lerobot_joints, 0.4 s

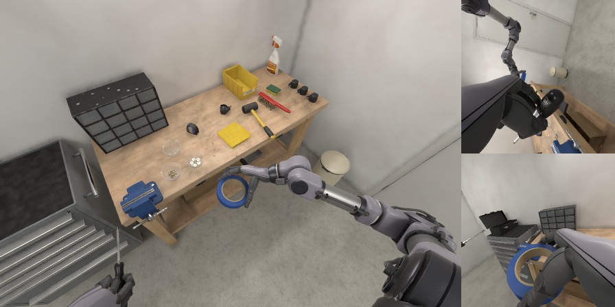R joints -18 48 128 73 -39 27, 419 -237 1192, 3 77 -64, 99 6 13, 96, tips 16 -15 122, 26 109 121, 5 109 122, -17 115 116, -42 110 98. L joints 1 22 134 72 -91 -89, 413 162 1200, 56 -31 -77, 39 92 -8, 20, tips 15 -30 124, 22 -65 125, 5 -64 125, -12 -43 56, -28 -40 51. Torso joints 700. Base. Head -40 54. Camera 215 -47 1804, 44 -38 -81, -65 -76 0
{"right_j1.pos": -17.6, "right_j2.pos": 47.8, "right_j3.pos": 127.9, "right_j4.pos": 73.1, "right_j5.pos": -39.1, "right_j6.pos": 26.7, "right_grip.pos": 100, "right_thumb_x.pos": 16.1, "right_thumb_y.pos": -15.4, "right_thumb_z.pos": 121.7, "right_index_x.pos": 26.3, "right_index_y.pos": 108.6, "right_index_z.pos": 121.4, "right_middle_x.pos": 5.0, "right_middle_y.pos": 109.0, "right_middle_z.pos": 122.5, "right_ring_x.pos": -17.0, "right_ring_y.pos": 115.2, "right_ring_z.pos": 115.9, "right_little_x.pos": -41.5, "right_little_y.pos": 110.2, "right_little_z.pos": 97.7, "left_j1.pos": 0.6, "left_j2.pos": 21.8, "left_j3.pos": 133.7, "left_j4.pos": 72.0, "left_j5.pos": -90.9, "left_j6.pos": -88.7, "left_grip.pos": 20, "left_thumb_x.pos": 15.4, "left_thumb_y.pos": -29.9, "left_thumb_z.pos": 124.0, "left_index_x.pos": 22.1, "left_index_y.pos": -64.9, "left_index_z.pos": 125.3, "left_middle_x.pos": 5.0, "left_middle_y.pos": -64.1, "left_middle_z.pos": 124.8, "left_ring_x.pos": -11.8, "left_ring_y.pos": -43.0, "left_ring_z.pos": 55.9, "left_little_x.pos": -27.7, "left_little_y.pos": -39.9, "left_little_z.pos": 50.8, "t1.pos": 700.4, "forward.pos": 0.0, "left.pos": 0.0, "turn_left.pos": 0.0, "pan.pos": -40.5, "tilt.pos": 54.4}

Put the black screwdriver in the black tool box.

{"right_j1.pos": -17.2, "right_j2.pos": 47.5, "right_j3.pos": 127.8, "right_j4.pos": 73.1, "right_j5.pos": -39.5, "right_j6.pos": 26.7, "right_grip.pos": 98, "right_thumb_x.pos": 16.6, "right_thumb_y.pos": -1.4, "right_thumb_z.pos": 125.8, "right_index_x.pos": 25.4, "right_index_y.pos": 101.1, "right_index_z.pos": 123.6, "right_middle_x.pos": 5.0, "right_middle_y.pos": 100.4, "right_middle_z.pos": 123.6, "right_ring_x.pos": -17.5, "right_ring_y.pos": 115.0, "right_ring_z.pos": 116.0, "right_little_x.pos": -41.9, "right_little_y.pos": 110.3, "right_little_z.pos": 97.7, "left_j1.pos": 1.0, "left_j2.pos": 21.8, "left_j3.pos": 133.6, "left_j4.pos": 72.1, "left_j5.pos": -91.0, "left_j6.pos": -88.7, "left_grip.pos": 5, "left_thumb_x.pos": 16.6, "left_thumb_y.pos": -45.5, "left_thumb_z.pos": 119.6, "left_index_x.pos": 21.1, "left_index_y.pos": -55.4, "left_index_z.pos": 122.5, "left_middle_x.pos": 5.0, "left_middle_y.pos": -56.9, "left_middle_z.pos": 122.1, "left_ring_x.pos": -11.7, "left_ring_y.pos": -43.1, "left_ring_z.pos": 55.9, "left_little_x.pos": -27.4, "left_little_y.pos": -39.7, "left_little_z.pos": 51.2, "t1.pos": 700.5, "forward.pos": 84.7, "left.pos": -2.7, "turn_left.pos": 8.3, "pan.pos": -40.4, "tilt.pos": 54.4}
